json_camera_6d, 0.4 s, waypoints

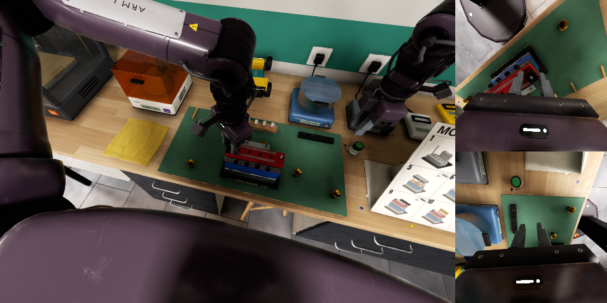R 373 -71 523, 0 51 86, -12 85 -51, 24. L 7 -19 527, 0 51 86, -57 -70 42, 31. Base. Camera 1360, 0 -51 -86
{"right": {"position": [0.373, -0.071, 0.523], "rotation": [0.993, 0.102, -0.064, -0.120, 0.853, -0.509], "gripper": 0.024}, "left": {"position": [0.007, -0.019, 0.527], "rotation": [-0.819, 0.491, -0.295, -0.573, -0.704, 0.419], "gripper": 0.031}, "base": [0.000, 0.000, 0.000]}

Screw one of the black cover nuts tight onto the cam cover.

{"right": {"position": [0.373, -0.071, 0.523], "rotation": [0.993, 0.101, -0.065, -0.120, 0.852, -0.509], "gripper": 0.024}, "left": {"position": [0.007, -0.019, 0.527], "rotation": [-0.819, 0.491, -0.296, -0.574, -0.704, 0.419], "gripper": 0.015}, "base": [0.000, 0.000, 0.000]}
